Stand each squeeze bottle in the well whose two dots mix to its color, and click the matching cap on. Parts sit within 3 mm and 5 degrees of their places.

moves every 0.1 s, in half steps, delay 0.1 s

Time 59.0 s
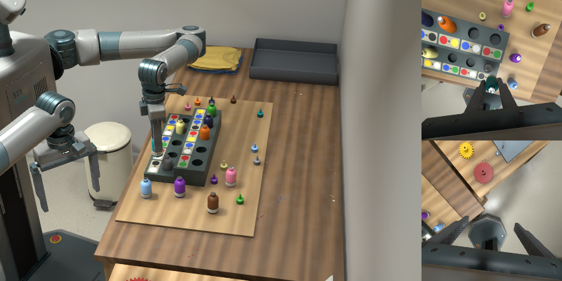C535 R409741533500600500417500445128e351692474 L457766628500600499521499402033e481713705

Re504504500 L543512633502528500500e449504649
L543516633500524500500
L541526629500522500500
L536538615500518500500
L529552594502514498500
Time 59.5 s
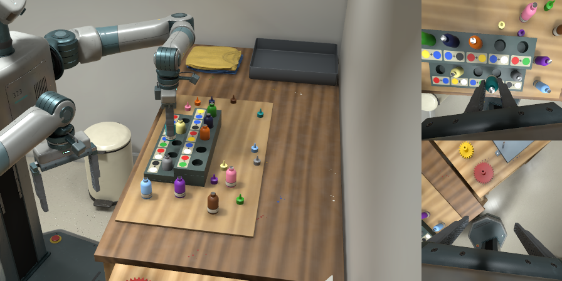C535 R409741533500600500417500445128e352693474 L466770654500600499503499400033e471714736

L518554563
L510544535
L503526514
hold
L498502502500500500500
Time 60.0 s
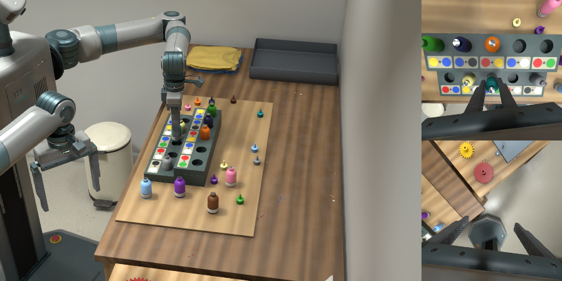C535 R409741533500600500417500445128e352693474 L470779664500600500498500400033e463718749

hold
L498498500
hold
L498504498
L498514498
L498526498
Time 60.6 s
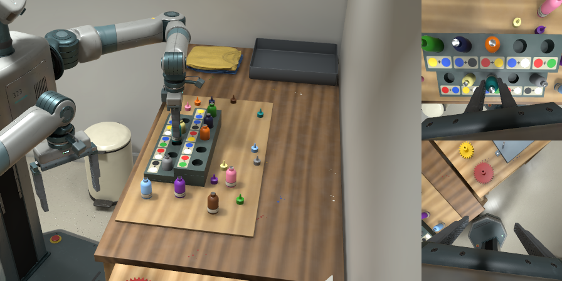C535 R409741533500600500417500445128e352693474 L470780664500600500498500400033e463718749

L498536500
L498540500
L498536500
L498526500
hold
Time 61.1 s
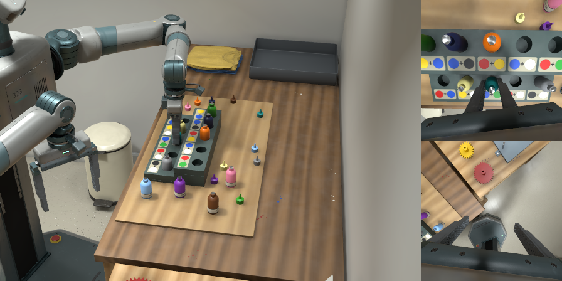C535 R409741534500600500417500445128e352693474 L470787664500600500498500400033e462722749

L500504500500500500515
hold
hold
hold
hold
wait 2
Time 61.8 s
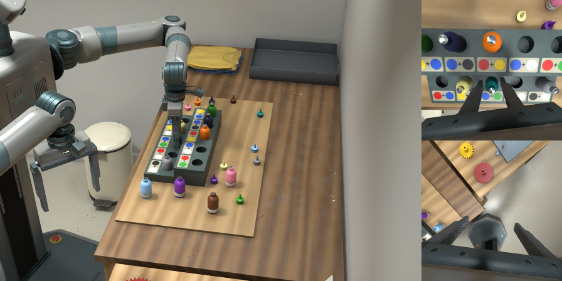C535 R409741533500600500417500445128e352693474 L470788664500600500498500400048e462722748

hold
L496498500
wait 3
L498486500
L498470500
L500440498
L507416492e513460487
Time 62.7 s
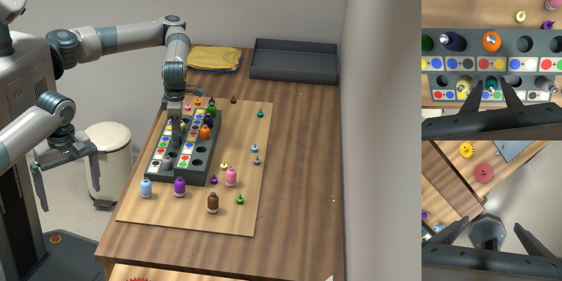C535 R409741534500600500417500445128e352693474 L469787664500600500498500400048e462722748

L526406472500502500500
L548412449500504500503
L570434425500506500500
L585456410500508500500
L591478400500510500500
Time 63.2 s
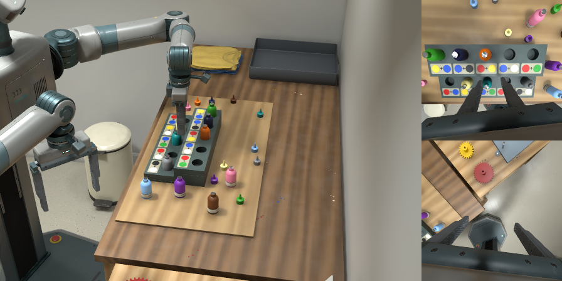C535 R409741534500600500417500445128e352692474 L476771657500600500497500400051e468715741

L596490397500510498503
L596502397500512498500
L598506397500512498500e541498383
L598510397498512498500e535498380
L598512397498510496500e529496382
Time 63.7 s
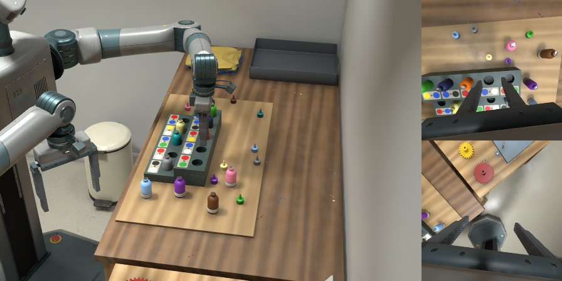C535 R409741533500600500417500445128e352692474 L495769637499600500489500401054e478715719

L591518404498508496500
L580528416498508496500
L558534440
L537534465
L517524485
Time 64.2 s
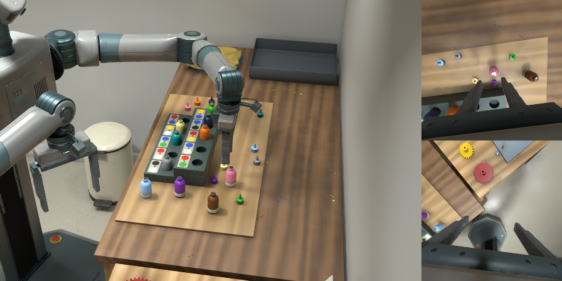C535 R409741533500600500417500445128e352692474 L513773618499600500483500401054e482715697

hold
L500504500500500498500
hold
L498500502
hold
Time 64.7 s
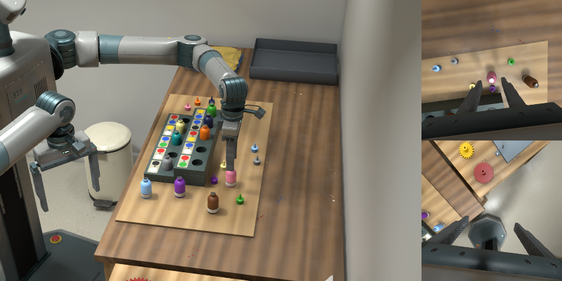C535 R409741533500600500417500445128e352692474 L515776616500600500483500401054e482716695

hold
hold
L500498504
hold
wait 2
L498510502
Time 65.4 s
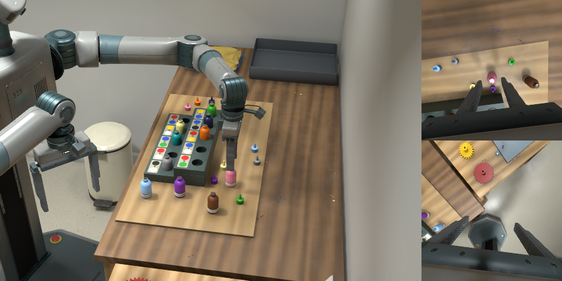C535 R409741533500600500417500445128e352692474 L515776616500600500483500401054e482716695

L498526502
L498554502
L498574502
L500572502
L500558502
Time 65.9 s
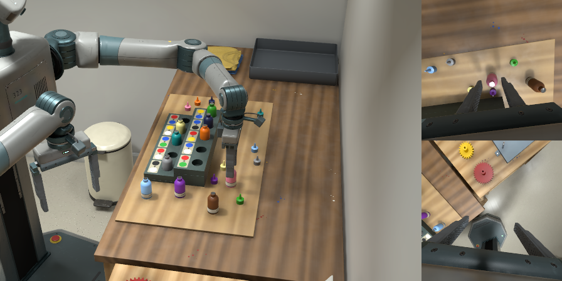C535 R409741533500600500417500445128e352692474 L515785616500600500483500401054e482720695

L500532500
L498516502
hold
L498500502500500500477
hold
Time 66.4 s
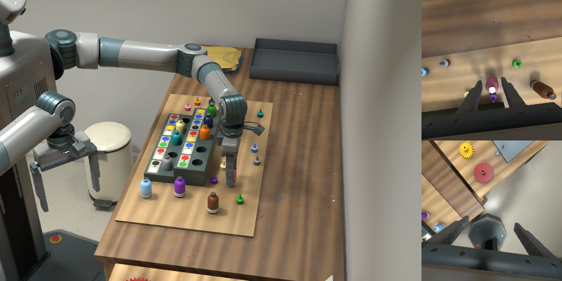C535 R409741533500600500417500445128e352692474 L515791616500600500483500401053e482725695

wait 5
L498498500
hold
hold
L498486502
L496472504
L487444509e503466508
L475420516e503456518
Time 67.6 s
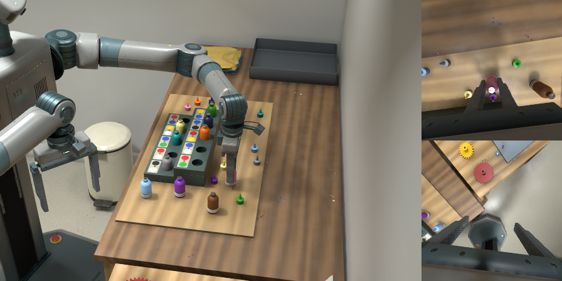C535 R409741533500600500417500445128e352692474 L515789616500600500483500401033e482724695

L450408530
L429408545
L406426559
L393444568
L385462572
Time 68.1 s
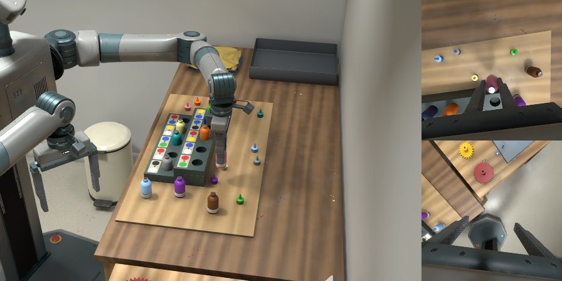C535 R409741533500600500417500445128e352692474 L505773622501600500483500401033e481716704

L380476576
L378484575e478492579
L378490575
L382500574
L391512566
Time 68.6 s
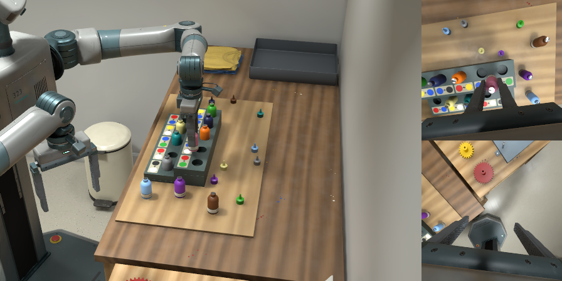C535 R409741533500600500417500445128e352693474 L482768637501600500483500401033e477714721

L416538550
L446558532
L471562516
L487550507500500502500
L494530504
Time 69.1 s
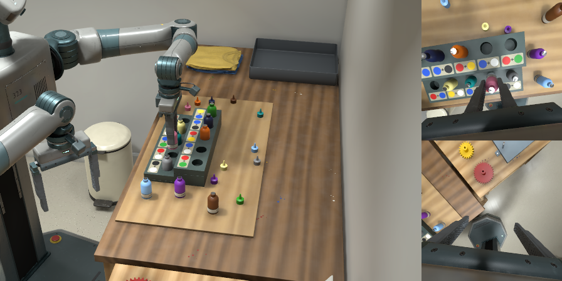C535 R409741533500600500417500445128e352693474 L467775646501600500483500401033e473718730

hold
hold
hold
hold
L500508500
L500520500
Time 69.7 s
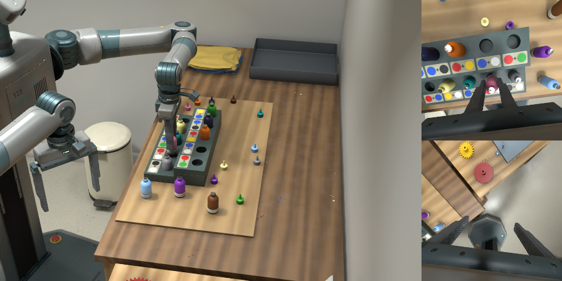C535 R409741533500600500417500445128e352693474 L466779646500600500483500401033e473720731

L500534500
L498540500
L498538500
L498530502
L498518502
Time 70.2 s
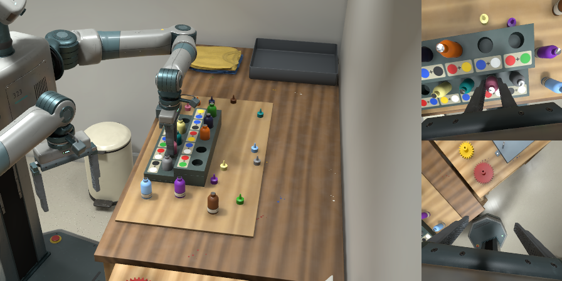C535 R409741533500600500417500445128e352693474 L466786646500600500483500401033e472724731

L498510502500500500515
hold
hold
hold
hold
hold
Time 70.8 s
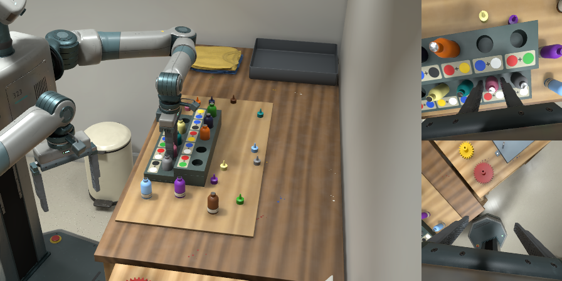C535 R409741533500600500417500445128e352693474 L466788646500600500483500401048e472725731

L498488500
L498474500
L498448500
L498428498
L491420483e516456475
L482428465500500500503
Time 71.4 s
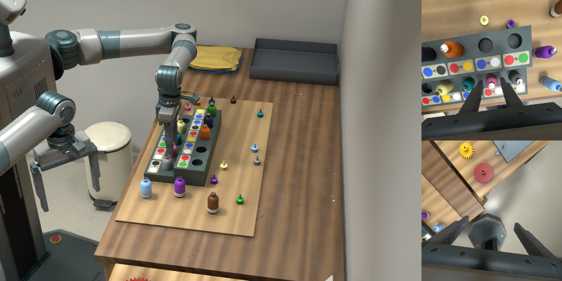C535 R409741533500600500417500445128e352693474 L466780646500600500483500401048e473722731

L471450434
L461472407
L452492388
L448504380500500500503
L447510378
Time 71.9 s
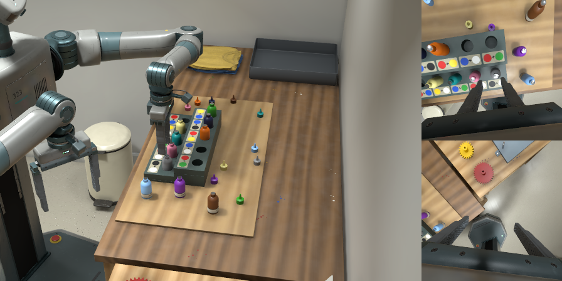C535 R409741533500600500417500445128e352693474 L460773630500600500483500401054e479717715

L446512380
L450512388
L455510401
L465506423
L476504446
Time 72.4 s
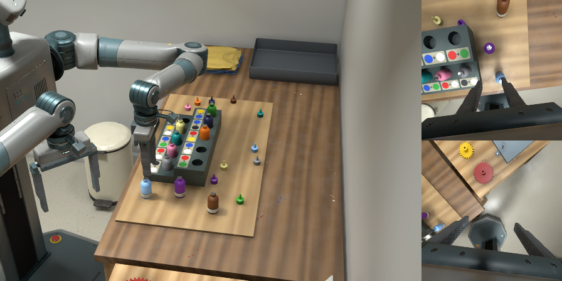C535 R409741533500600500417500445128e352693474 L450775607500600501483501401054e483719687

hold
L493500489
hold
hold
hold
L500512502
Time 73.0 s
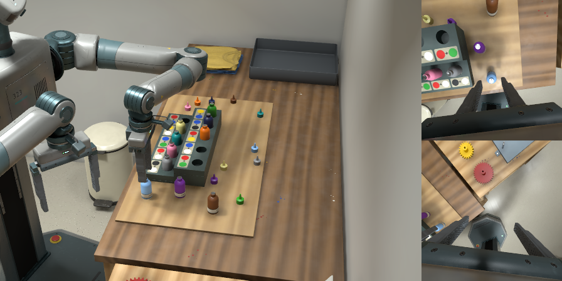C535 R409741533500600500417500445128e352693474 L448776602500600500483500401054e482720679

L500528502
L500554502
L500572502e495540508
L498572502e494544506
L498558504e494534504
